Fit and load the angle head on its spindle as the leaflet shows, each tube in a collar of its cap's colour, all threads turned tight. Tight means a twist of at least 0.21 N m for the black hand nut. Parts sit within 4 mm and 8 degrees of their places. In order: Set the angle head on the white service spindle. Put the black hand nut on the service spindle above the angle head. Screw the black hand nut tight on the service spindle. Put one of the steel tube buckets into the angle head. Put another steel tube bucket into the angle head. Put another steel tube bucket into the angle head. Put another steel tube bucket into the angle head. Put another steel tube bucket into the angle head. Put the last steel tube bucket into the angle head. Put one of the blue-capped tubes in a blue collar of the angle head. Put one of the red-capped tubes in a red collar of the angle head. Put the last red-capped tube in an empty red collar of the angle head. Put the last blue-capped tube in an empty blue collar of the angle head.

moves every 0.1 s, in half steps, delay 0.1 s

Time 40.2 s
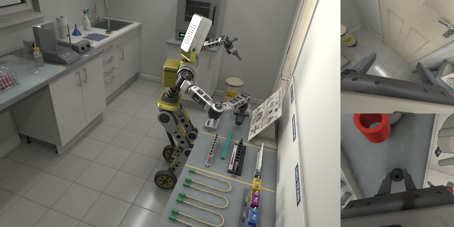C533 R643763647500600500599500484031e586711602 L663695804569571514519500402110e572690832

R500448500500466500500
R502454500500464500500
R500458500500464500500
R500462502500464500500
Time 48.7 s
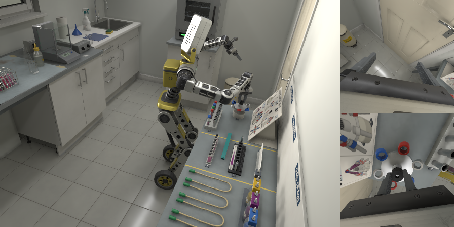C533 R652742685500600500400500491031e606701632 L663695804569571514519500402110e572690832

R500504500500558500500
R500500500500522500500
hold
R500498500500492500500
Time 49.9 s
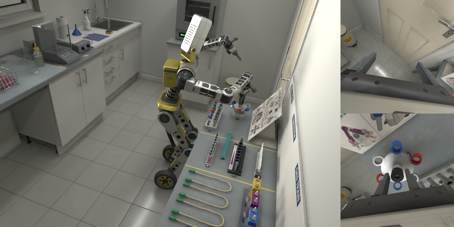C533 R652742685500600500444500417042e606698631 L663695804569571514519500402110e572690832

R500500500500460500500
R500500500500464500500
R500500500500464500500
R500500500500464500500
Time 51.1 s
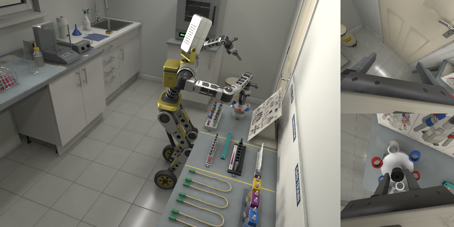C533 R652742685500600500527500404042e606696631 L663695804569571514519500402110e572691832

R500500500500464500500
R500500500500464500500
R500500500500464500500
R500500500500460500500
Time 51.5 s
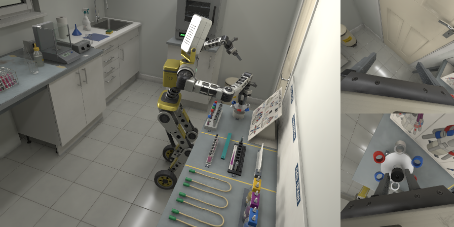C533 R652742685500600500553500415042e606695630 L663695804569571514519500402110e572691832

R500500500500434500500
R500500500500406500500
R500500500500392500500
R500500500500390502500
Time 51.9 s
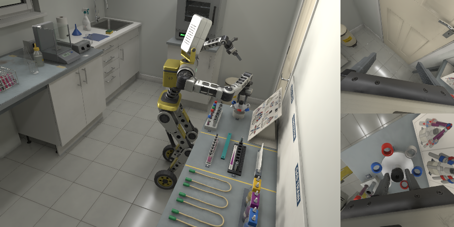C533 R652742685500600500590500457042e606694630 L663695804569571514519500402110e572691832

R500500500500390500500
R500500500500390500500
R500500500500390500500
R500500500500390500500
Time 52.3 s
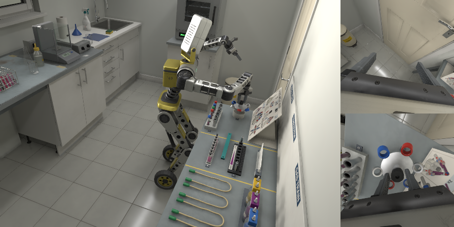C533 R652742685500600500592500539042e606693630 L663695804569571514519500402110e572691832

R500500500500390500500
R500500500500390500500
R500500500500390500500
R500500500500390502500
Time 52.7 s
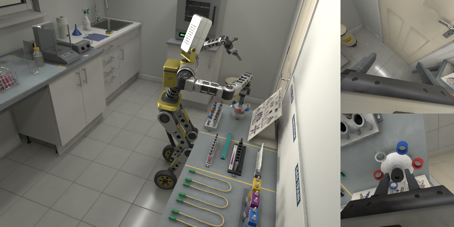C533 R652742685500600500523500597042e606691629 L663695804569571514519500402110e572691832

R500500500498392502500
R500500500500398500500
R500500500500436500500
R500500498500478500500
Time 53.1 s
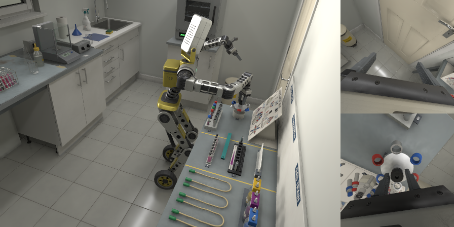C533 R652742685500600500456500590042e606690630 L663695804569571514519500402110e572691832

hold
hold
R500500500500500500460
R500500500500500500460
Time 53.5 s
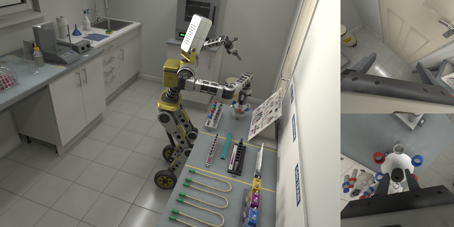C533 R652742685500600500454500589031e606690630 L663695804569571514519500402110e572691832

R500500500500502500490
R500500500500502500490
R500500500500508500490
R500500500500546500500
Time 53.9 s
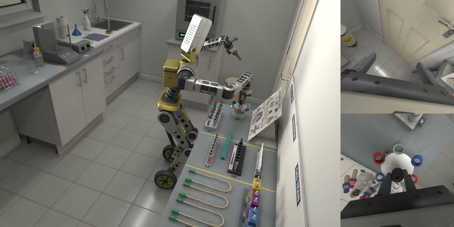C533 R652742685500600500457500590031e606690630 L663695804569571514519500402110e572691832

R500500500500588500500e500512502
R500500500500606500500
R500500500500608500500
R500500500500610500500
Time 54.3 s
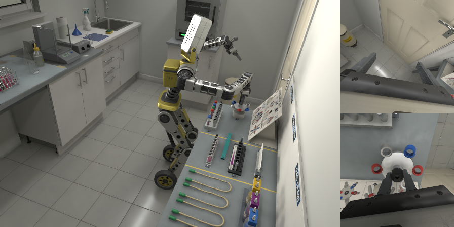C533 R652742685500600500528500596031e606692630 L663695804569571514519500402110e572690832

R500500500500610500500
R500500500500610500500
R500500500498610500500
R500500500498610500500
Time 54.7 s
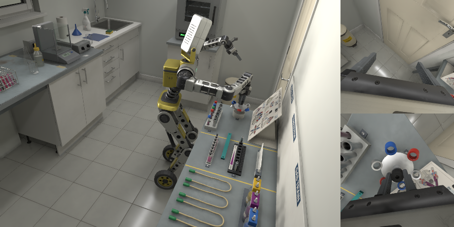C533 R652742685500600500585500552031e606693630 L663695804569571514519500402110e572690832

R500500500500610500500
R500500498500610500500
R500500498498610500500
R500500498498610500500
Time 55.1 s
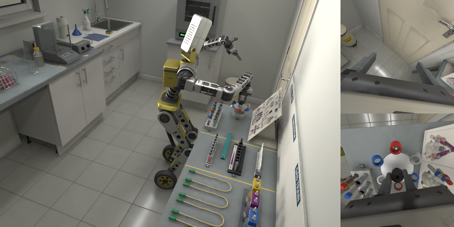C533 R652742685500600500596500471031e606694630 L663695804569571514519500402110e572690832

R500500500500610500500
R498500500500610500500e500516504
R498500500498604500500
R498500500500578500500
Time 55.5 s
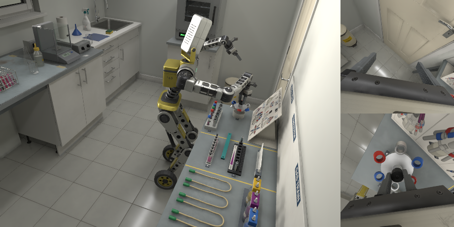C533 R652742685500600500543500410031e606696630 L663695804569571514519500402110e572691832

R498500500500552500500
R498500500498540500500
R498500500500536500500
R498500500500536500500
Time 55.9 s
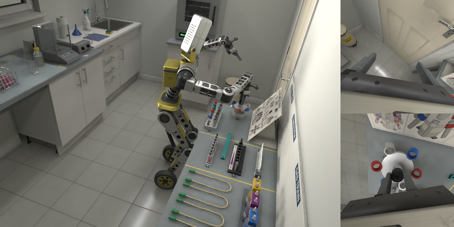C533 R652742685500600500501500400031e606697631 L663695804569571514519500402110e572690832

R498500500498536500500
R498500500500536500500
R498500500500536500500
R498500500500536500500
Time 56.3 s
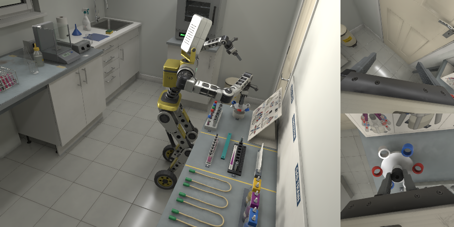C533 R652742685500600500476500403031e606698631 L663695804569571514519500402110e572690832

R498500500500536500500
R498500500500536500500
R498500500500536500500
R498500500500536500500
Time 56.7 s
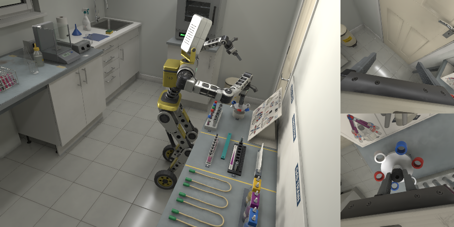C533 R652742685500600500450500413031e606698631 L663695804569571514519500402110e572690832

R498500500500536500500
R498500500500536500500
R498500500500536500500
R498500500500534500500
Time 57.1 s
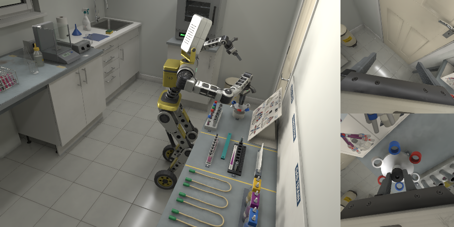C533 R652742685500600500426500433031e606699631 L663695804569571514519500402110e572690832

R498500500500540500500
R498500500500568500500
R498500500500594500500
R500500500500606500500
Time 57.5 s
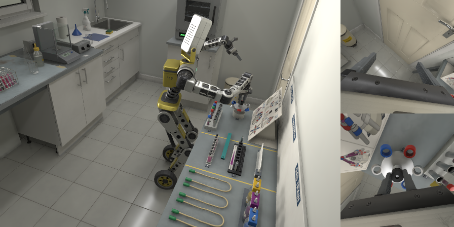C533 R652742685500600500405500467031e606700631 L663695804569571514519500402110e572690832

R500500500500602500511
R500500500500564500500
R500500500500522500500
hold
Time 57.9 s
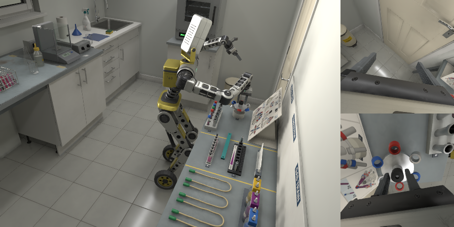C533 R652742685500600500403500526042e605702632 L663695804569571514519500402110e572690832

R500500502500492500500
R500500502500454500500
R500500500500412500500
R500500498500394500500
